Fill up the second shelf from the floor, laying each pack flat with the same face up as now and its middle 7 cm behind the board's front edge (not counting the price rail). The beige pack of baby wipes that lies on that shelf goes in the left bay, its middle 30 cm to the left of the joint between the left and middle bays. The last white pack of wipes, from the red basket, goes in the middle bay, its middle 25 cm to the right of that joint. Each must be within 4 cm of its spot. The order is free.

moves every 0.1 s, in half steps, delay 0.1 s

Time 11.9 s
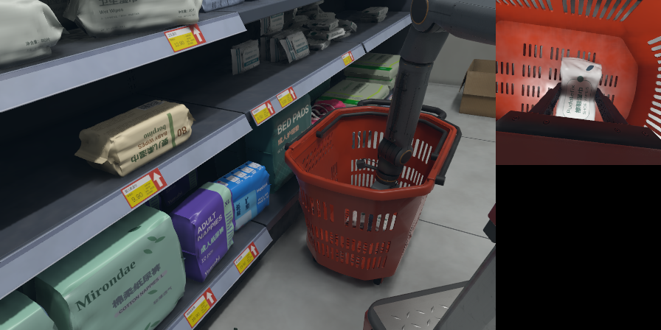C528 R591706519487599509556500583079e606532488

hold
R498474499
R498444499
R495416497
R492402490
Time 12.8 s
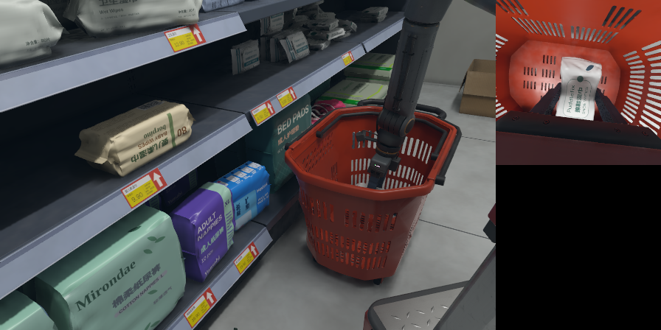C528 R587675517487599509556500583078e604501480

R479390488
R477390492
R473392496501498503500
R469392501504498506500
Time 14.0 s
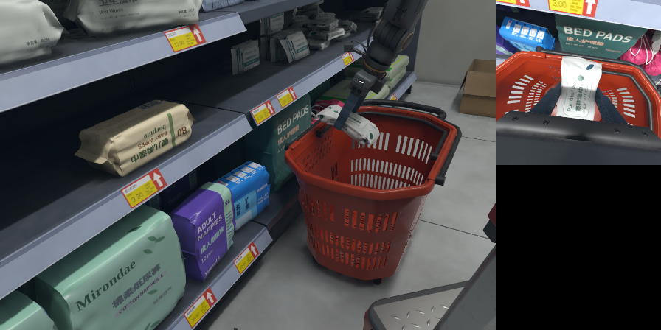C528 R561613523464590523555500584078e605460451

R423420548518500528500
R425424554517500525500
R424436555516500523500
R426448556513500519500
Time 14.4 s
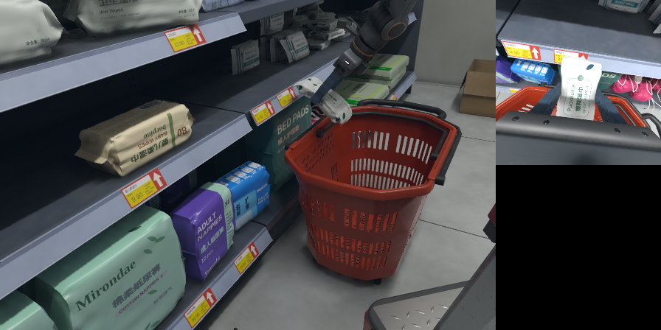C528 R545596533447577534554500584078e605457447

R427462559509500515500
R429468560506500511500
R429478558506500507500
R431480559506500507500
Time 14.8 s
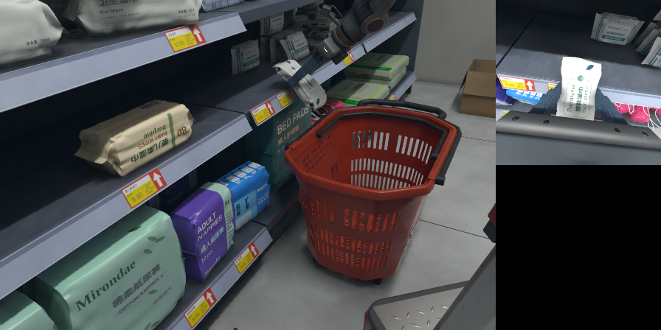C528 R529587545439569539554501584078e600461450

R436488559
R439496551505500504500
R449508540
R456516533503500503540
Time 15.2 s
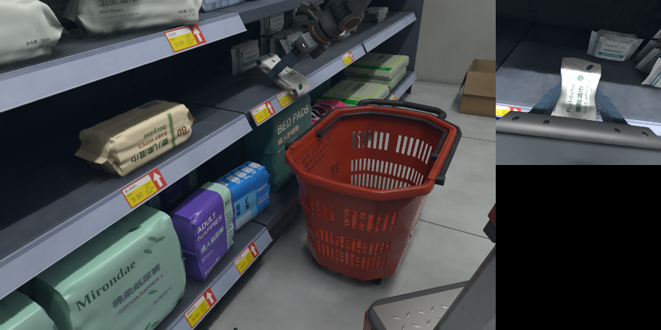C528 R515585556436566540554500584078e594468456

R466520526
R474520519
R487512509
hold
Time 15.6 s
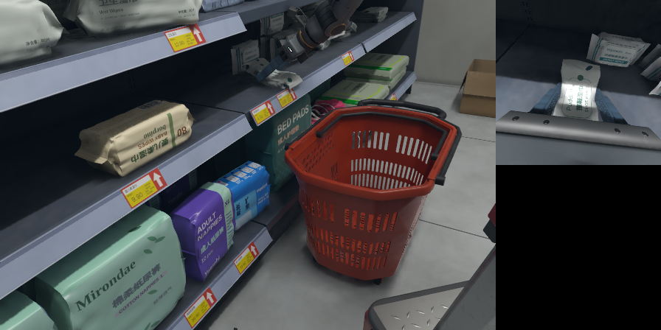C528 R507589562436565541554500584080e590475460

R499500502
hold
hold
hold
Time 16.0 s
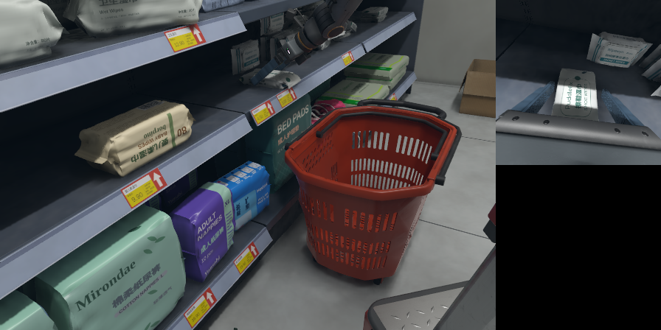C528 R506590562436564541554500584118e589476460

R516488490
R532474479
R547458469
R557452462
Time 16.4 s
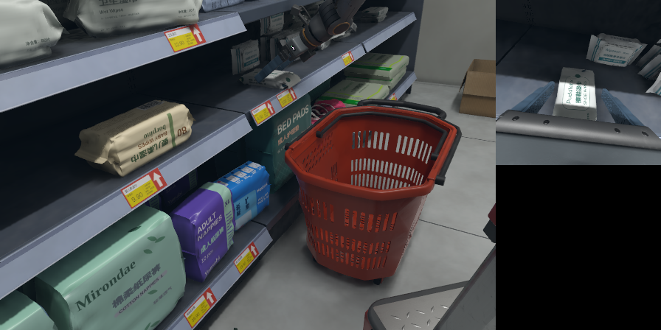C528 R511586560435564541554500584118e591473459

R564446457
R567446456
R567446456
R567446456
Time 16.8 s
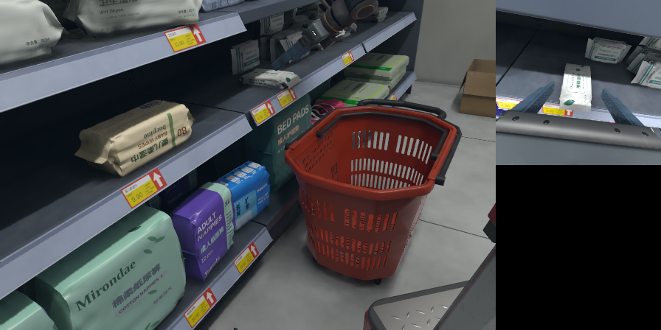C528 R525575551435564542554500584118e600460449

R564448457
R558452460
R543464469
R532474479
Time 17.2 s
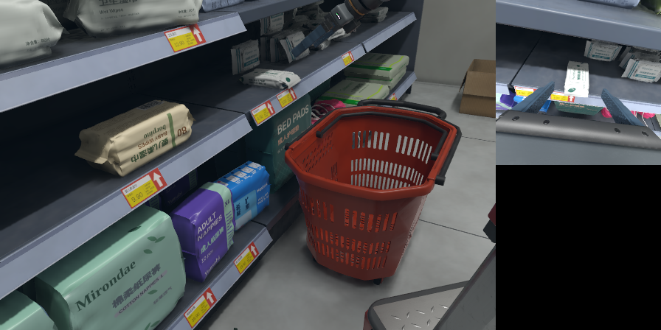C528 R537564542435564542554500584118e608450438

R516488490
hold
R500502500
hold
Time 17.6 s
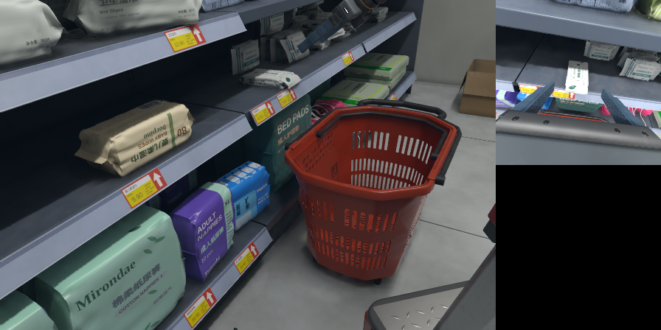C528 R540562541435564541554500584118e611447434

hold
hold
hold
hold
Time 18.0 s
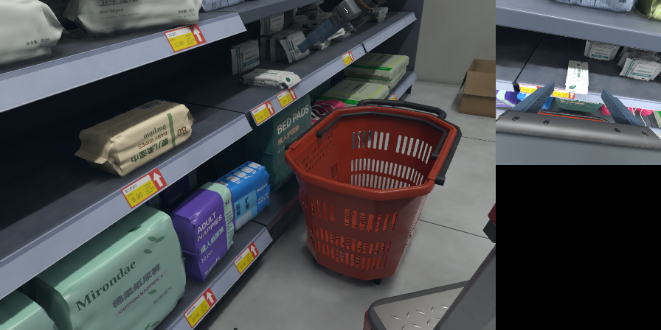C528 R540562541435564541554500584118e611447434

hold
hold
hold
hold
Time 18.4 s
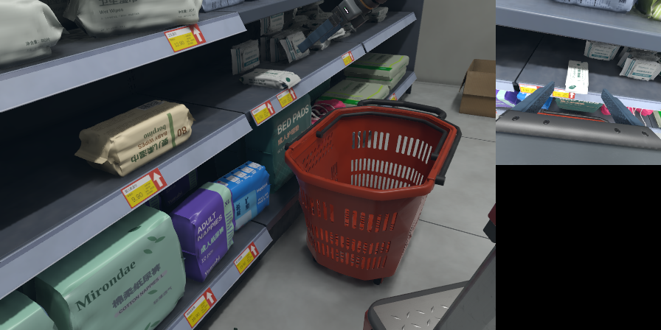C528 R540562541435564541554500584118e611447434

done
